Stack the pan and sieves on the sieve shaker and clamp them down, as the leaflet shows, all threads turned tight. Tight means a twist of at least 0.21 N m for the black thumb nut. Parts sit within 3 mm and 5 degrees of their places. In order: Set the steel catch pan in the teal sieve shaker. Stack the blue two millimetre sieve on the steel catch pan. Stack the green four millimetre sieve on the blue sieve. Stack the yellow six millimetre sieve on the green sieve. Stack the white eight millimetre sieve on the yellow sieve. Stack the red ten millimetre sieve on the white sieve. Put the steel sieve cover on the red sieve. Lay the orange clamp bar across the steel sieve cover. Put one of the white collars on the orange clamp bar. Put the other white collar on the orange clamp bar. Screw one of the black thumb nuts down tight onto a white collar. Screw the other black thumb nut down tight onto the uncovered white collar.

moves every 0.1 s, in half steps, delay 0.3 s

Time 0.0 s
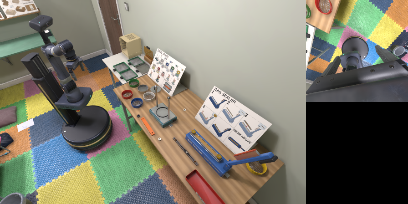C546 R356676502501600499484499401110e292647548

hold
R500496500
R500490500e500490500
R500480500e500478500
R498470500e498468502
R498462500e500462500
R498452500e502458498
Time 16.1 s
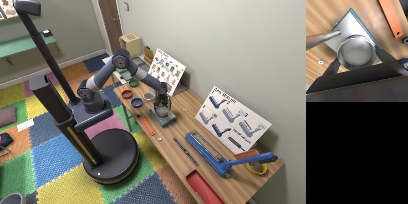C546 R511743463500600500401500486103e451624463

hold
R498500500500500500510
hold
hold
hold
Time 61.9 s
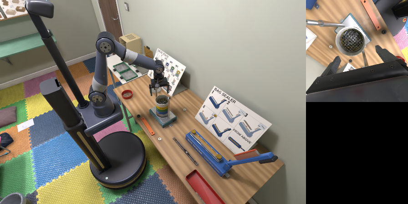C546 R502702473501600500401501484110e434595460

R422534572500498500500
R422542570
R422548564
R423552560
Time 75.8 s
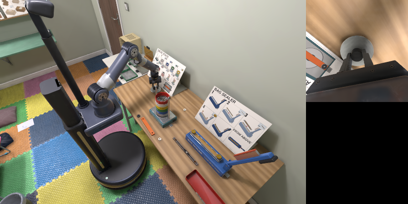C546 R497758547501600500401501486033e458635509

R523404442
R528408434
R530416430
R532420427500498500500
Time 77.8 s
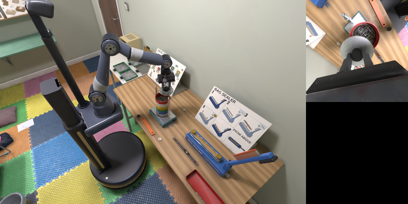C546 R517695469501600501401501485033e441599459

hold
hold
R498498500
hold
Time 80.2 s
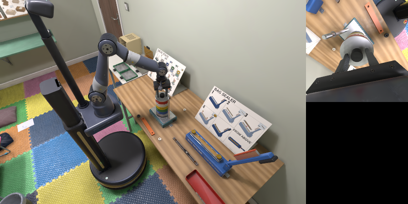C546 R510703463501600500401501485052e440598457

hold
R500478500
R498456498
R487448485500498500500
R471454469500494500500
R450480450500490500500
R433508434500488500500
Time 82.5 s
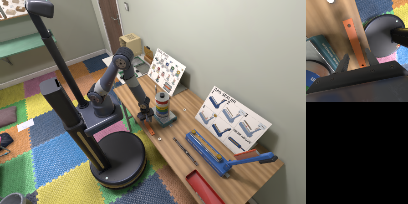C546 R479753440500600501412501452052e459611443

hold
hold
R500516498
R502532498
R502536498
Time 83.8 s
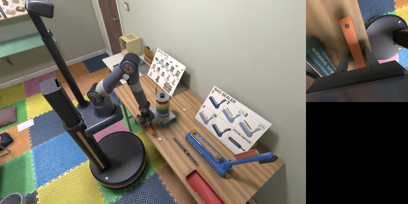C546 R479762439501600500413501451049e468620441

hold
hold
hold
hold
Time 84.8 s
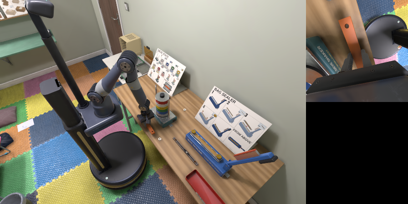C546 R480756439501600500413501451027e464616442

R519398516
R521402518500498500500
R524400520500496500500
R526402522
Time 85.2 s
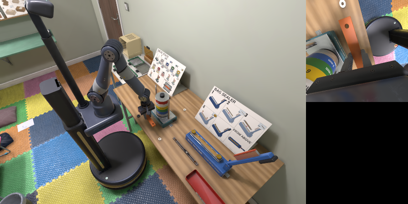C546 R483731442501600500414501449027e442599448

R530402525500498500500
R532404523500498500500
R534402525500496500500
R532404525502496500500
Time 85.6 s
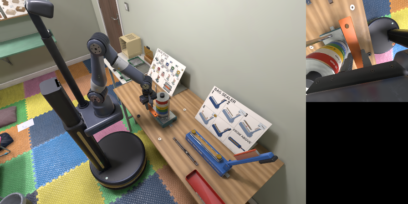C546 R488710447501600500415501447027e427593452

R530414523
R528424521500498500500
R523440518
R517456512500498500500
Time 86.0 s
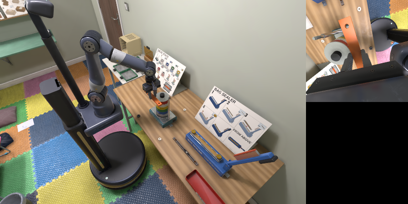C546 R495689453501600501416501445027e420591453

R509474507
R506484505
hold
hold
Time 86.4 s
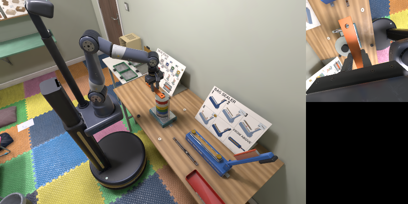C546 R499680456501600500417501444027e419591454

hold
R513502509
R529508519
R540516526
R544522530500502500500
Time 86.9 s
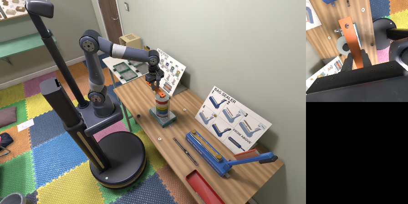C546 R499679456501600500417501444027e419591454

R536530523
R521534514
R507528507
R502520502
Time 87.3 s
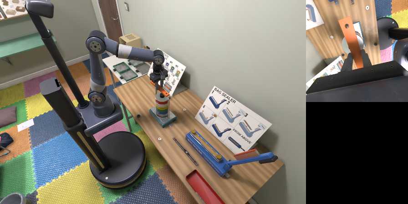C546 R508683462501600500417501445027e430594456

R500516498
R498520498
R498528500
R498532500
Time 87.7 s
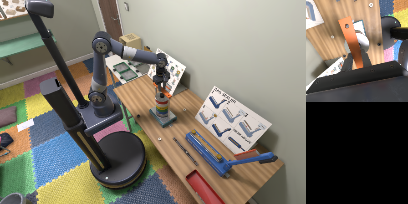C546 R510689463501600500417501445027e434595456

R498530500
R500522500
R500512500
hold
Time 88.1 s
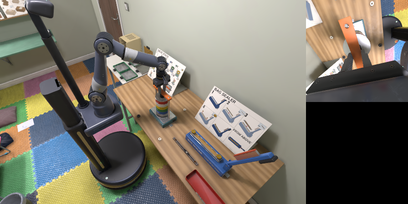C546 R510695463501600500417501445027e436596457

hold
R500498500
hold
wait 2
R500500500500500500517
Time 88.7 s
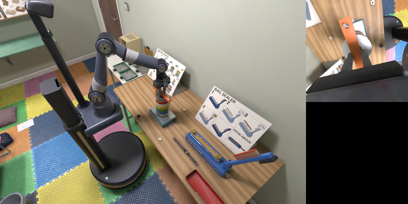C546 R510697463501600500417501445027e437597457

hold
hold
hold
hold
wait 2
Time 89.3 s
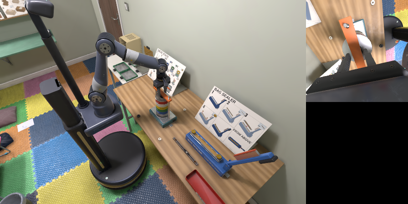C546 R510697463501600500417501445044e437597457

hold
R496484498
R493470493
R482464474500496498500
R468474451500492500500
R460498430500490500500
R461526420500490500500
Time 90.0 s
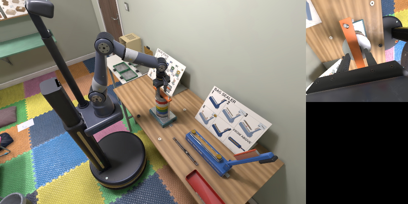C546 R509694462501600500417501445044e433595456

R469550419500488500500
R478568426500488500500
R488578435500488500500
R493584439498488500500
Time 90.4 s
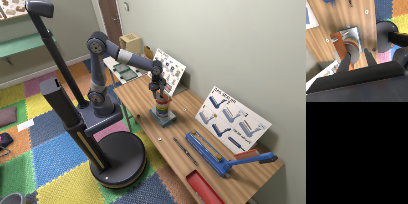C546 R502694449501600500420501439044e429593452

R499586444498486500500
R502590448500486500500
R504592448500488500500
R506590450498488500500
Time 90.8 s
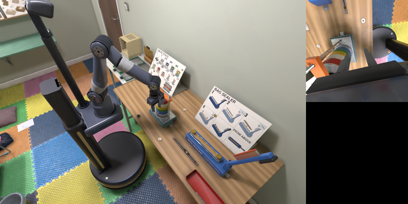C546 R499713433501600501427501431044e439598445

R506586452498488500500
R506588452500488498500
R506584454500488498500
R506576458498490500500
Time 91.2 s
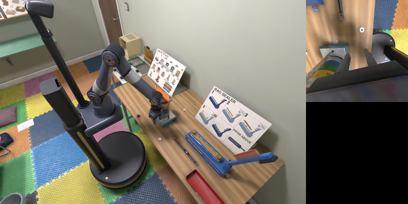C546 R500730423501600501433501425044e450605438

R505560468498492500500
R502542476
R501524486500498498500
R501514492500498500500
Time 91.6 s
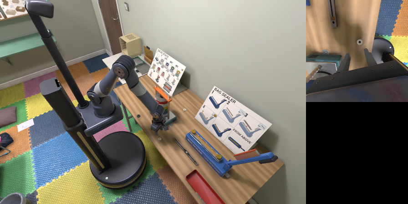C546 R502750412501600500441501419044e464620427

R500506496
hold
hold
hold
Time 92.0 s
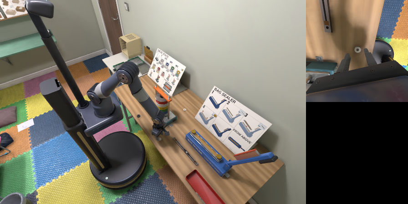C546 R502755409501600501442501418044e466623425

hold
R498514500
R498528498
R498530498
R500522498
R500512500
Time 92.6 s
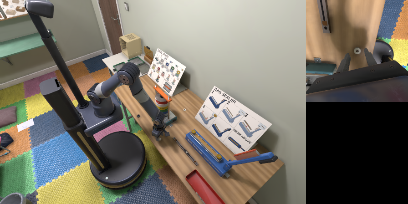C546 R502758409501600500442501418044e466624425

hold
hold
R498498500500500500466
hold
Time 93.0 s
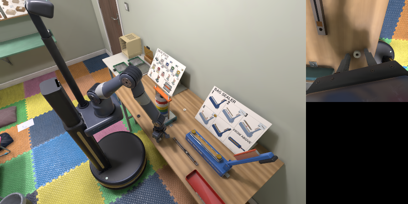C546 R503762409501600500442501418044e469627423

hold
hold
hold
hold
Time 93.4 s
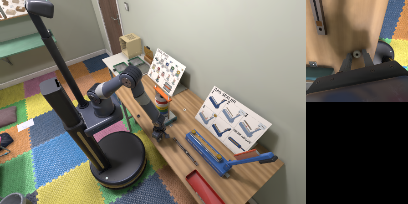C546 R502762409501600500442501418030e469627423

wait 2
R500478502500498498500
R500452504500496498500
R503424510500492500500
R506406519500488502500
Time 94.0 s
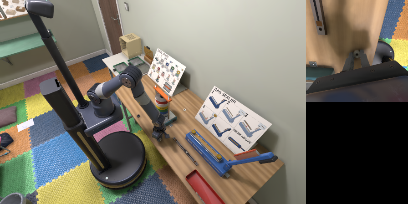C546 R502761409501600501442501418021e469627423

R508396527500486500500
R511392535500484500500
R513394539500484500500
R513396539500484500500
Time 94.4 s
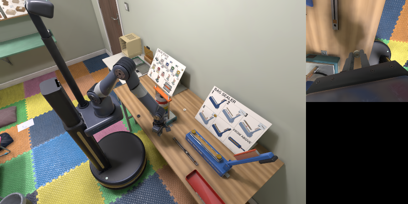C546 R504741412501600500449501414021e458613430

R513396541500484500500
R514394543500482502500
R516398546500482502500
R518402546502484500500
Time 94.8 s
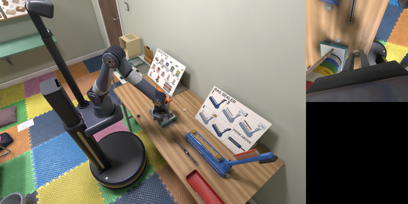C546 R507718421502600500460501408021e446603439

R522404548502484500500
R526408550500484500500
R531420555500486500500
R535434557500488500500
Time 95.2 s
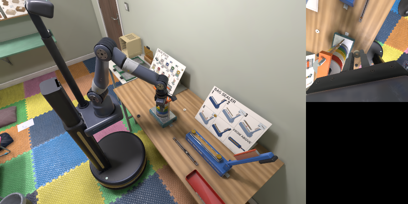C546 R510696431501600500473501404021e437597446

R534456551500490500500
R529474541500492500500
R520488524
R511494513502498500500
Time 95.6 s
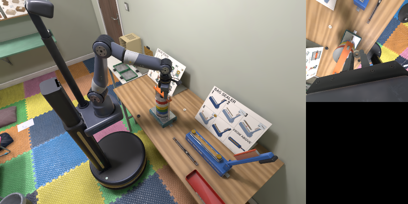C546 R517683442501600500481500402021e436596449

hold
hold
hold
R500516500
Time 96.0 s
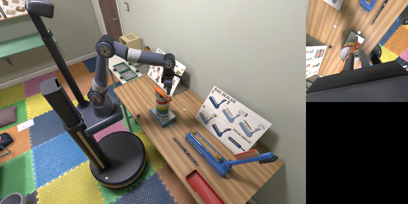C546 R520680447501600500484501401021e439598451

R500532498
R498538498
R498530500
R498522500
R500518500
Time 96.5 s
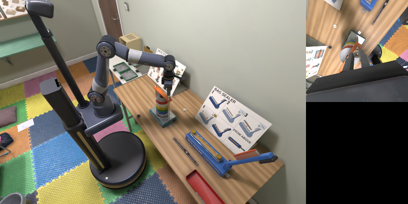C546 R521685447501600500484501401021e441599451

R500520500
R498524500
R498524500
R500522500
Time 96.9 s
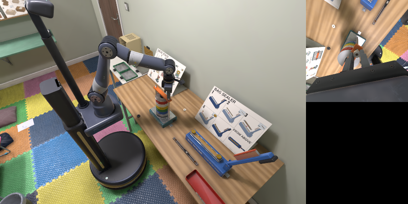C546 R521689447501600500484501401021e442599451

R500512500
hold
hold
R498502500500500500515
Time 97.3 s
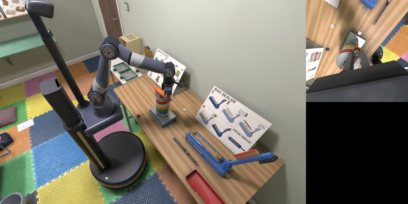C546 R521695447501600500484501401021e444600451

hold
hold
hold
hold
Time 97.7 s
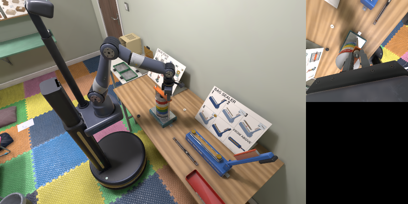C546 R521695447501600500484500401030e444600451

hold
R502482500
R508468503500498500500
R529472511500496500500
R554492521500494500509
R569526532500490500500
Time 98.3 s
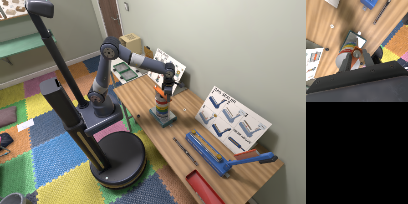C546 R521694447501600500484501401036e444600451

R571556538500488500500
R563576542500488500500
R549586542500490498500
R539592541500490498500
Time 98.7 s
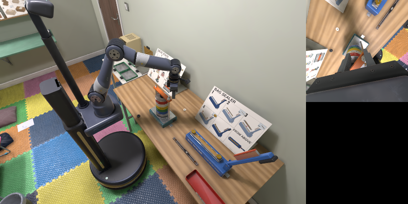C546 R531692451501600500489500401044e452605452

R535594539500488498500
R533596539500488498500
R531596539500488498500
R529598541500488498500
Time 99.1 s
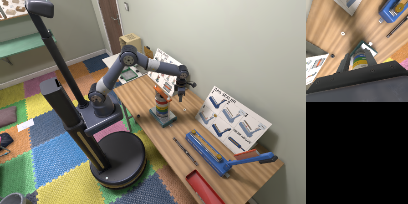C546 R544713461500600500498500400045e469620458

R529598539500488498500
R527592536500490500500
R525586534500490500500
R520568528500492498500
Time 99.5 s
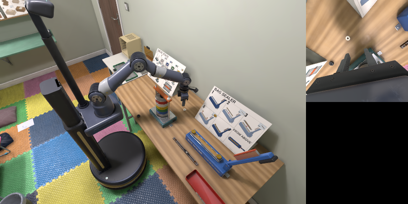C546 R551735470501600500507500400045e480635463

R514548519502494498500
R509530513
R505516506
R502506502
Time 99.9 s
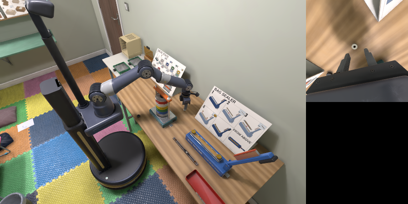C546 R556752477501600500514500401045e486649466

hold
hold
hold
hold
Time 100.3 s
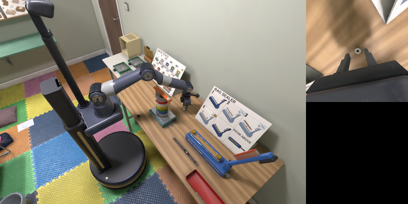C546 R558755478501600501515500401045e486652467

hold
R500496500
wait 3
R498514496
R498528496
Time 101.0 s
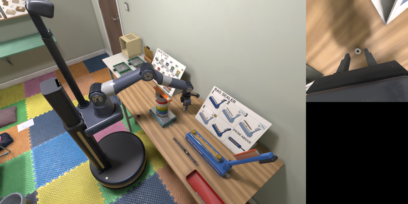C546 R558755478501600501515500401045e486652467

R498530496
R498522498
hold
R498502500
R498498500500500500465
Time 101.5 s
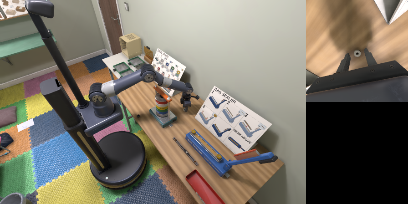C546 R558760478501600501515500401045e488656467

hold
hold
hold
hold
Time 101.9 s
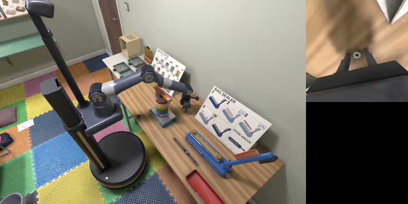C546 R558762478501600501515500401038e488656467

hold
hold
hold
R498480500500498500500
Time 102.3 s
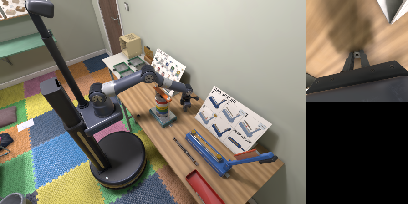C546 R558762478501600501515500401020e488656467

R494456499
R484430499500494498500
R472414498500492500500
R462402497500490500500
R456402496500488502500
R456402496500488502500
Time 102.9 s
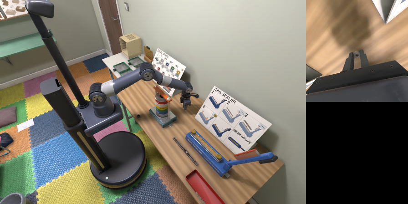C546 R556753477501600501517500402020e486649466

R456404496498488500500
R456402498498488500500
R458402498500488502500
R458404496500488502500
